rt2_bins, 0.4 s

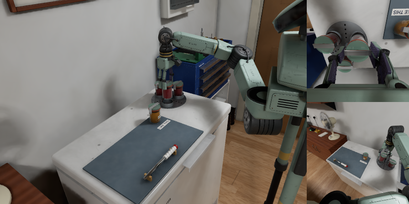R 693 -214 133, 0 0 -100, 23 97 0, 63. Base. Camera 256 806 659, 40 -77 -50, -90 -43 -6

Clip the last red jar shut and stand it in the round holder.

0 128 127 126 128 128 128 141 128 128 128
